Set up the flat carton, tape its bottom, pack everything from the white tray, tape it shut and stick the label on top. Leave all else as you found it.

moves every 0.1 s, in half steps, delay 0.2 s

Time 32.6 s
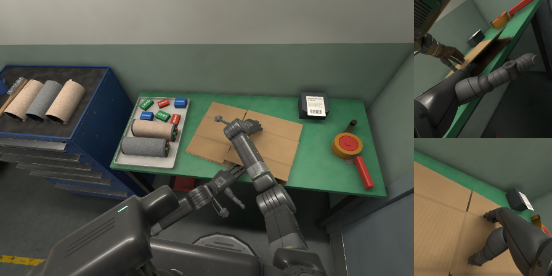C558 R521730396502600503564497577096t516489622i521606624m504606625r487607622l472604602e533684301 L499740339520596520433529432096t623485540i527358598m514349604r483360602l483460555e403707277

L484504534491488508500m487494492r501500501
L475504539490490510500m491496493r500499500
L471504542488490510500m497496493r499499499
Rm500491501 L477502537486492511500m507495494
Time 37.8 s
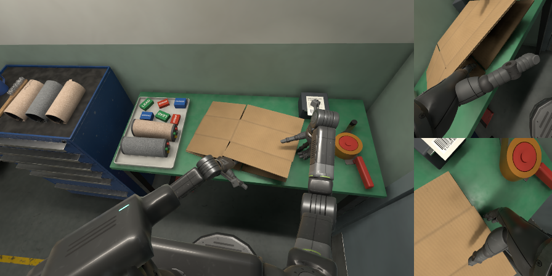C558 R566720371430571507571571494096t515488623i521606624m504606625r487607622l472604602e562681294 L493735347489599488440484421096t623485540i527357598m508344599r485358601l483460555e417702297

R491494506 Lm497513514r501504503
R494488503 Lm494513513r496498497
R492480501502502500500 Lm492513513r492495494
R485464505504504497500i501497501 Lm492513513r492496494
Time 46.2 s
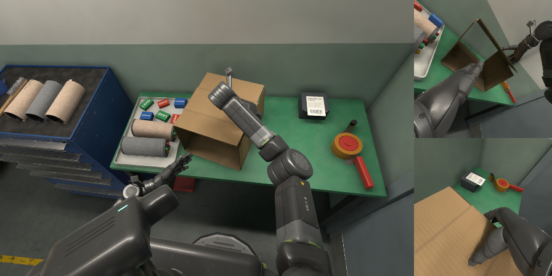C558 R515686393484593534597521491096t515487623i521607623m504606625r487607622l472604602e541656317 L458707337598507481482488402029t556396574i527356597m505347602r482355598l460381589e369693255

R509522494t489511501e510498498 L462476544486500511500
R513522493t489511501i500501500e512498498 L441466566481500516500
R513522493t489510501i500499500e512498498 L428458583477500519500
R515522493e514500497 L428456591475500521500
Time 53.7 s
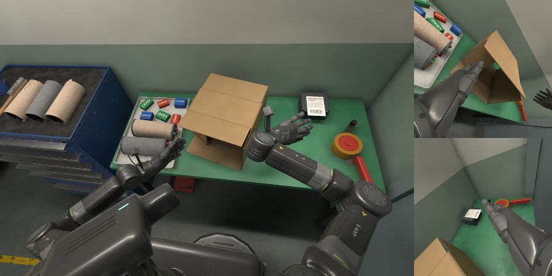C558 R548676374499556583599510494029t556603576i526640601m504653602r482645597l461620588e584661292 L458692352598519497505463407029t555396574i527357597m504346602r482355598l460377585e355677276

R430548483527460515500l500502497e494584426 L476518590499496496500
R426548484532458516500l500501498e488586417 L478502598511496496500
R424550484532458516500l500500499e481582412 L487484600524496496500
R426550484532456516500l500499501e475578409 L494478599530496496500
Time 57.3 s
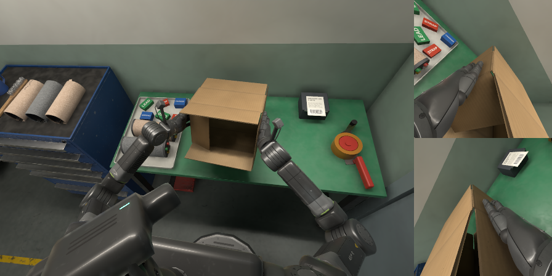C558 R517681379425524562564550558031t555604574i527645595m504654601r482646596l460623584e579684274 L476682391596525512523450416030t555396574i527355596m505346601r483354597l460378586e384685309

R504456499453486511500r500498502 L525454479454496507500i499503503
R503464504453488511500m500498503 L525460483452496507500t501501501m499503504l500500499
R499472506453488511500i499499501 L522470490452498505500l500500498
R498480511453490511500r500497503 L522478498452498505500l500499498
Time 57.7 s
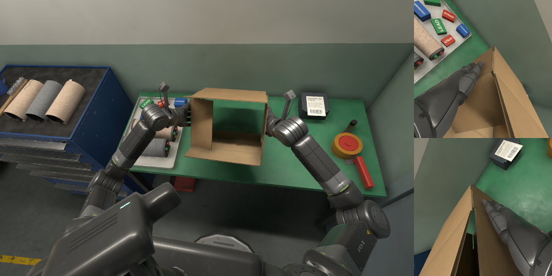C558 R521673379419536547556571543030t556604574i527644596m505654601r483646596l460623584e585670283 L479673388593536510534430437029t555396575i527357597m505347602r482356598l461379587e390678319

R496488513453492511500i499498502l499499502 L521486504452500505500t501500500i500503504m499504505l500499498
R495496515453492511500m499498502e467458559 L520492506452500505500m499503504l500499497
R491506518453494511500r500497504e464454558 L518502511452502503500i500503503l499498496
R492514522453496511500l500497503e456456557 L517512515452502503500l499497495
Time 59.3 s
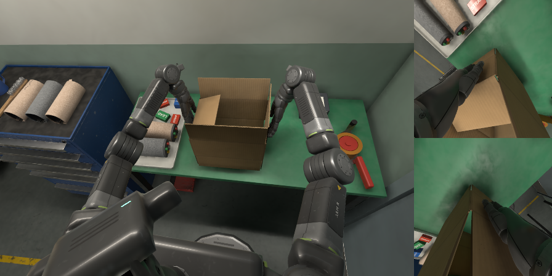C558 R529681387410543505541588475028t556603575i527642598m504651605r482642600l460623585e564649312 L477681395587544476547412511027t556397575i527360601m504349605r482358601l460376585e415652339

R511478496 L487478498
Lr500499498
Lr500498497
Rt500501500m500501499 Li500500499
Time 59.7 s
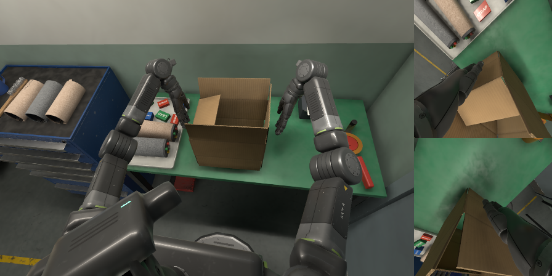C558 R534676386410543506540588475030t556603574i527643597m504654602r482645598l460623585e567646312 L472675396587543476547412511030t556396575i527356597m504347603r482355598l460377585e411649340

Rm500501498 Lr500498497
Li500500499
hold
R497496494m500501498 L499498496r500498497
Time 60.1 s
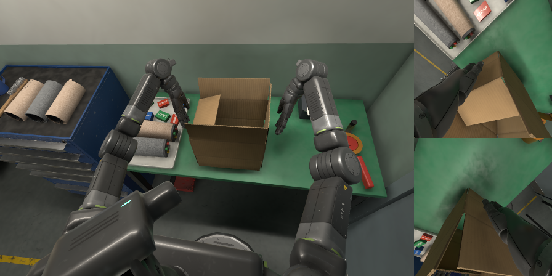C558 R534676386410543505540588475030t556604574i527643597m504654602r482645598l460623585e567645312 L472675396587543476547412511030t556396575i527357597m504347603r482357600l460377585e411649340

Li500500501
L497496496
hold
hold
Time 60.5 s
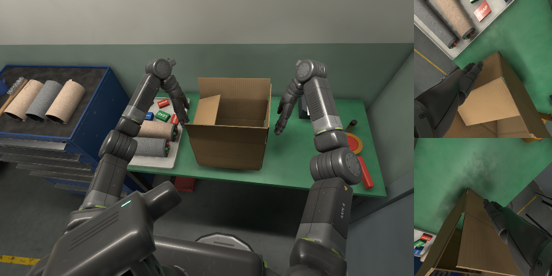C558 R534675386410543506540588475028t556604574i527643597m504651605r482645598l460623585e567646311 L472675396587543476547412511030t556396575i527356596m504347603r483358601l460377585e411649340

hold
R501496496504496501500 L497498496504506499500
R505496495509488502500 L493496495509512496500
R513494493517478505500 L487492494517522493500
R519492494526468507500 L482490493523532492500
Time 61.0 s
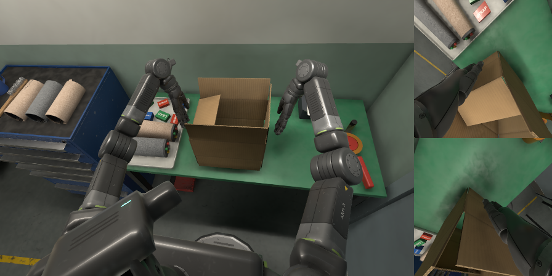C558 R534675386409542505540589477028t556604574i527643597m504651605r482645598l460623585e567646311 L472675396587543475546412509030t556396575i527357597m504347603r483358601l460377585e410649339

R521490492530464509500 L480488492529540490500
R523490492532462508500 L478490492531542490500
R522488490534460506500 L478488492531542490500
R522488490536460505500 L476488490531542492500
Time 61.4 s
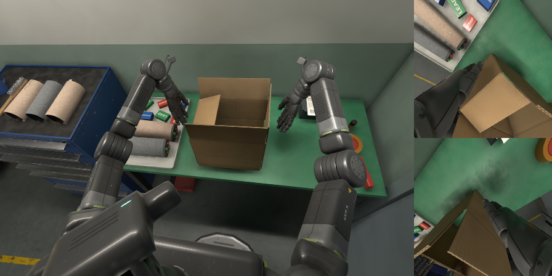C558 R538674384408538492538592501028t556604574i527643597m504651605r482645598l460623585e570646310 L468674394582543463540410484030t556396575i527357597m504347603r483358601l460377585e407650339

R522490490535460503500 L478486490531540492500
R522490490535460503500 L478488490531542494500
R522488488535460501500 L478486492531542494500
R522488488535460501500 L478486490532542496500
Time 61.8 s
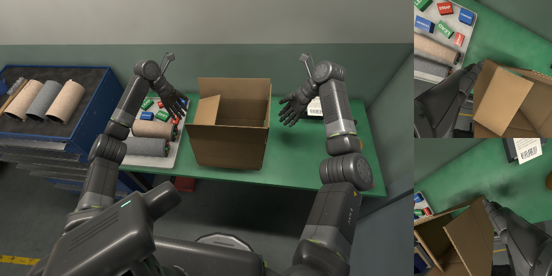C558 R542672382411539475530589533028t556604574i527643597m504651605r482645598l460623585e573646308 L463672393572548450526414456030t556396575i527357597m504347603r483358601l460377585e402651338

R520488488535460500500 L480486490532542496500
R520488488535460500500e513490493 L480486490532542496500
R520486488534462498500 L480486492530542496500
R522486486536462495500 L480484492530542496500e476492492
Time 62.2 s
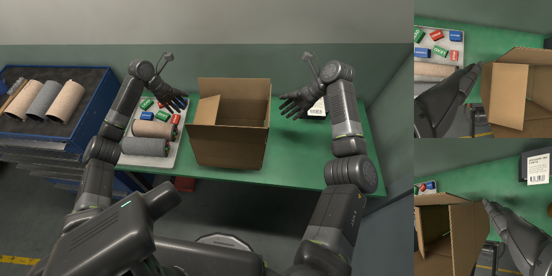C558 R547671380420546462517579559028t556604574i527643597m504651605r482645598l460623585e575646306 L459670391558558443508426433030t556396575i527357597m504347603r483358601l460377585e397651336

R520484486536462495500 L482482491532542496500
R522484486536462495500 L482484489532542498500
R520486486535462493500 L484486489530542498500
R522486486535460491500 L486486488530542498500
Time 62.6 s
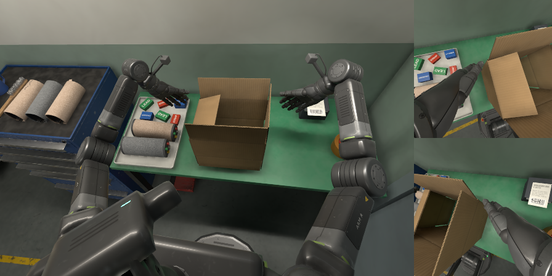C558 R552669377432558455500561579028t556604574i527643597m504651605r482645598l460623585e579645304 L454668390543569442484442420030t556396575i527357597m504347603r483358601l460377585e392650335

R522486486535460491500 L486486488530544498500
R519486484535462491500 L486488488528544499500
R521486484535462491500 L485490487528544499500
R521486484533462492500 L485492487528544499500
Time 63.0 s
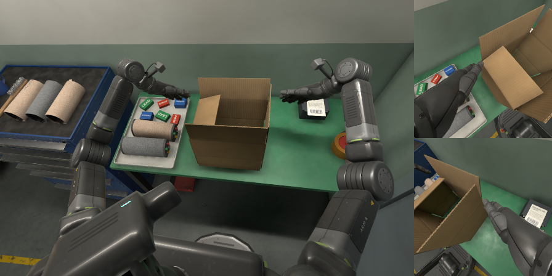C558 R557667375449573455480541589028t556604574i527643597m504651605r482645598l460623585e581645302 L451666388526581447459460418030t556396575i527357597m504347603r483358601l460377585e389650334

R519486484533462490500 L487494486527546501500
R519486484535460489500 L487498486527546501500
R519486484535460489500 L487500486527546501500
R519488482533460490500 L487502486525544503500
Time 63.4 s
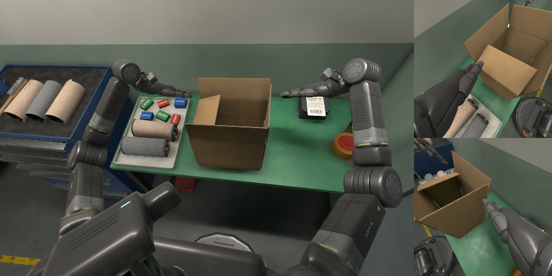C558 R562665373465586462459523588028t556604574i527643597m504651605r482645598l460623585e585645298 L448665386511590457435474428030t556396575i527357597m504347603r483358601l460377585e386650333

R517488483533460490500 L487504486525546503500
R517488483533460490500 L487506486525546505500
R517488483532460488500 L487508486523546506500
R515488483532460488500 L489510486523546506500
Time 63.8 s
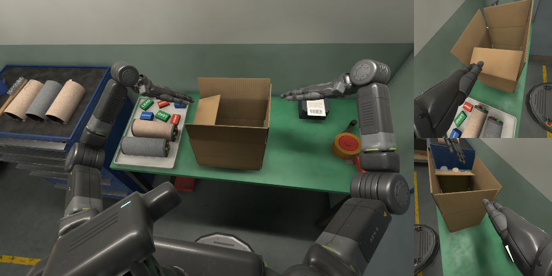C558 R566663370481595475437507577028t556604574i527643597m504651605r482645598l460623585e588646295 L445667384499596473416484448030t556396575i527357597m504347603r483358601l460377585e384651331

R513488485530462488500 L489512486522546506500
R512490486529464490500 L489510486519544504500
R510492488521472492500 L492506489515534503500
R507494493515482495500e508496490 L495504493511522502500
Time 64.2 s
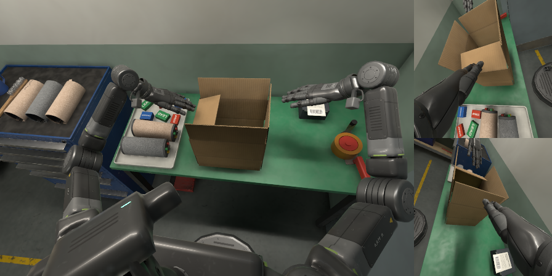C558 R570662368493600493418498558028t556604574i527643597m504651605r482645598l460623585e591647291 L442669383489599490404486475030t556396575i527357597m504347603r483358601l460377585e382652330

R501494496507492497500
L498500498502502502500
hold
L498498498500500500500
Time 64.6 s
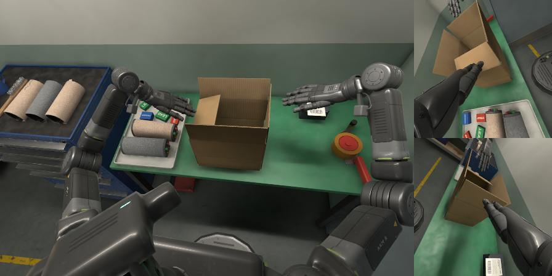C558 R571661367497600502412496548028t556604574i527643597m504651605r482645598l460623585e592646289 L442670382487599498402486487030t556396575i527357597m504347603r483358601l460377585e381652329

hold
L500500498
L502504498
L504514497
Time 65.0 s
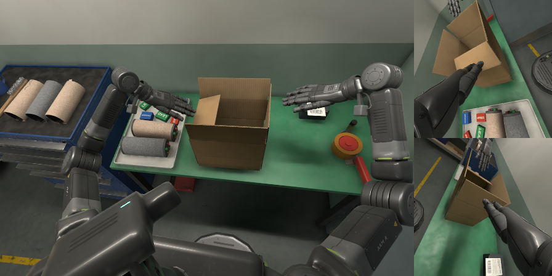C558 R571661367497600502412497548028t556604574i527643597m504651605r482645598l460623585e592646289 L441670382486599498402486487030t556396575i527357597m504347603r483358601l460377585e381652329

L503524495
L505532495
L506536497
R492500500 L506536497
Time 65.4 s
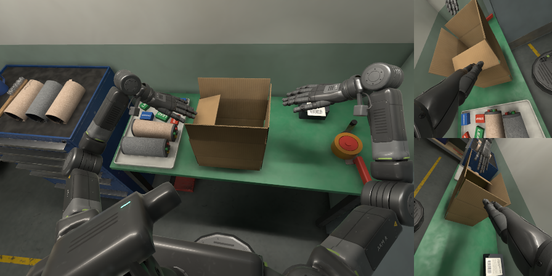C558 R571661367497600502412497548028t556604574i527643597m504651605r482645598l460623585e592646289 L442674382486599498402486487030t556396575i527357597m504347603r483358601l460377585e381654329

R480504502 L506534497
R460510504 L503532495m500500499
R442516507 L504530497m500502503
R430518509 L502524498i500499499
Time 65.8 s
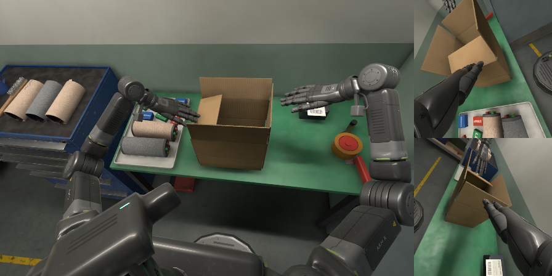C558 R569661368497600502413497548028t556604574i527643597m504651605r482645598l460623585e592647289 L444679382488599499402488487032t556396575i527357597m504342596r483358601l460377585e381657327

R429518512 Li500499499m501507510
R430522509500498500500m501503496 Lm501508510
R432532509 Li501501501m501509511
R442542507m502504494 Lm501510512
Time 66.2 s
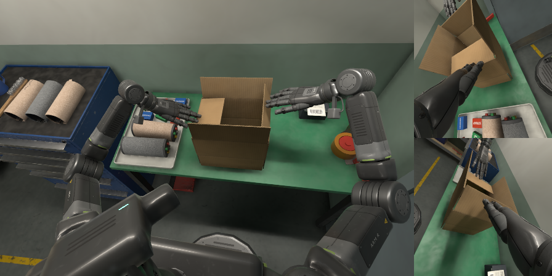C558 R556665370497600502413496549028t556604574i527643597m503650606r482645598l460623585e589650292 L444681382491600500401491487034t556396575i526354595m504340594r483358601l460377585e380659326

R452554505m503504493 Lm501511513
R472562503m504505493 Lm501513515
R490566500m504504494 Li500502501m501514515
R506556497m504501497 Li500502502m502515516
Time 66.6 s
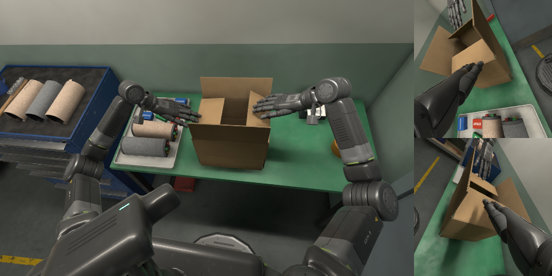C558 R546674371497600502413496548029t556604574i527643597m502652604r482645598l460623585e586655293 L444681382491600500401491487033t556396575i527355595m504341595r483358601l460377585e380659326

R509542496m503502497 Li500503502m502516516
R510526498m502499500 L498512498496502509500i500503502m501516517
R508514499i500499501m501498502 L500506500496504503500i500503503m501516517
Rm500497503r500499500 L509498502499508492500i500499500m501517517
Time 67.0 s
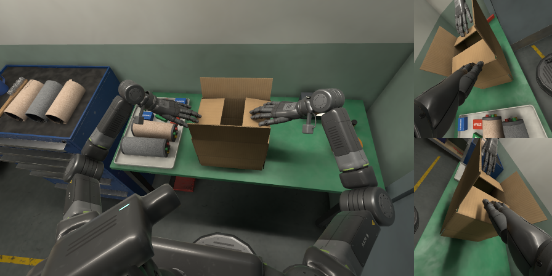C558 R546683371496600503412495548032t556604574i527645595m506658595r482645597l460623585e585660291 L445681382492600500401492487031t556396575i527357596m505343597r483358601l460377585e380659326

Ri499498502m500497504 L521492504500514478500i500499500m501516516
Ri499497503m499496505r499498502 L546496506500520467500m501513512
Rm498496506 L578510505500524459500i500499500m501508507e542530508
Rm498496506r499500501 L604522503500522455500
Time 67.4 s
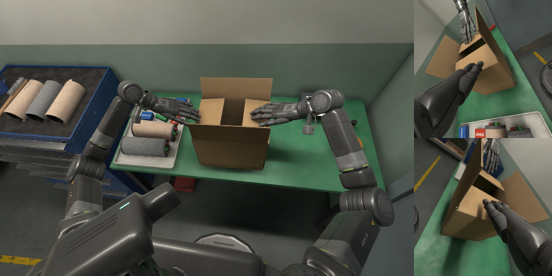C558 R546684371496600503412495547032t556604574i527645595m507657595r483646596l460623585e585661290 L448680383505600500400505494024t556396575i527357597m505357612r483358601l460377585e381661326

Ri499498503m498496506r499498502 L616530500498520456500m500498498
Ri499497503m498496506r500499502 L620530500499516462500i500500499m499495496
Ri499498503 L622528497498514468500i500499498m499494495
Rm497496506 L613526497498508478500m499488489
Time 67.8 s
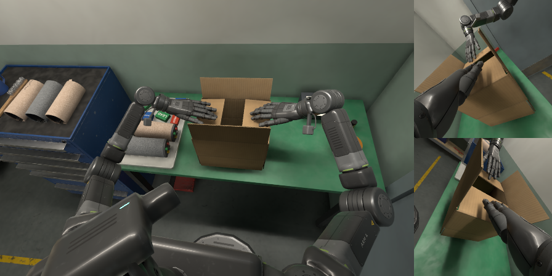C558 R546684371496600503412495547031t556604574i527644596m506656597r482645597l460623585e585661290 L469685384534594496406534508023t556396575i527356597m505360614r483358601l460377585e391668327

Rm497494507r500497503 L601526495499506486500i500499498m500491491
Rm497492509r500496504 L573532496500502492500m500493493
Ri500499501m497493508 L538538497501500494500i500498497
Rm497492509r500500499 L512536500i500498497
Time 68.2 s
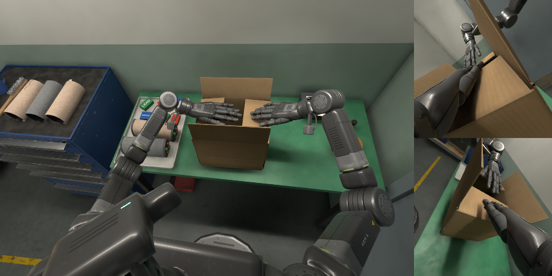C558 R546684371495600503412495547031t556604574i526643597m505656599r482644599l460623585e585661290 L491690383547588493413547513028t556396574i527358599m504348603r483358601l460377585e408673329

Rm498492509 L502528500500500498500t499500500
R506496497i501501499r500502498 L502524498
R512484498 L502524498497500496500i500498496
R518458499498504498500i500501499m501494506e511472504 Li500497496r499497496
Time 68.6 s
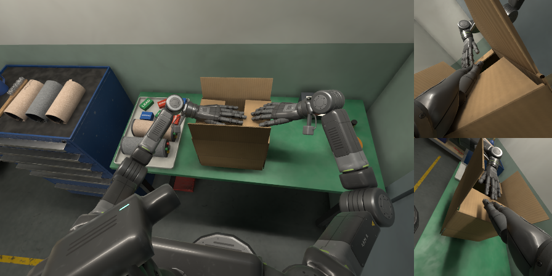C558 R546684371496600503412495547029t556604574i526642598m502653602r482643598l460623585e585661290 L494694383548588494413548513029t555396574i527359600m504346602r483358601l460377585e412675328

R520426498498506500500m501495505 Lt499499500i500497495r499497495
R503404495500516500500m501503496 Li500497495r499497495
R472398493502528502500m501506494 Lt500499500i500498495r499497494
R446400494502538502500m501506493 Lt501500500i500498495r499497494
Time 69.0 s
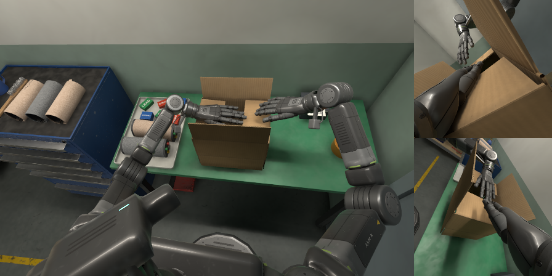C558 R549674370496600502414496550026t556604574i526643597m503646610r482645598l460623585e587657291 L494694384547588495413547514029t555396574i527358599m504346601r483357600l460377585e412674328

R433406499501544504500m501504496 Lm500501501r499498495
R421430515499544506500 Lt501500500i500500499r500499500
R414462539498540509500 Lt502501500i500500501m500502502r500501502
R407490558494538511500 Lm500502503
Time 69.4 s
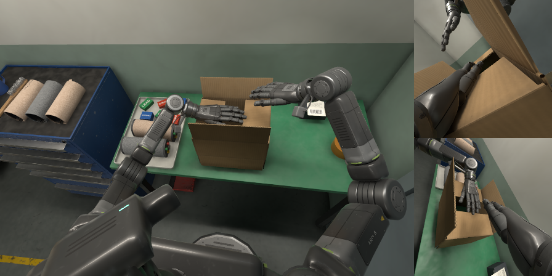C558 R539655370496600504430494571029t556604574i526643597m504653602r482645598l460623585e588650293 L494695384547588495413547514030t555396574i527356594m504345600r482354594l460377585e412674328

R407504569494534511500 Li500500502m500503503
R410510570494532511500 Li500501502
R411512570496532511500 Lt499500500m500502502
R411514568496532511500 Lm500503503
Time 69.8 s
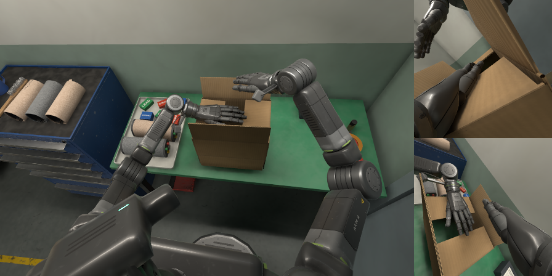C558 R521653381489599503450492586030t556604574i526643597m504654602r482645598l460623585e577648304 L494694384547588495413547513031t557397574i527356595m505346601r482355597l460377585e412674328

R413512565496530511500 Lt498499500
R427510557496526509500
R451508540497518507500 Lt498499500m499503504
R472506524499512504500 Lt499500500m499504504
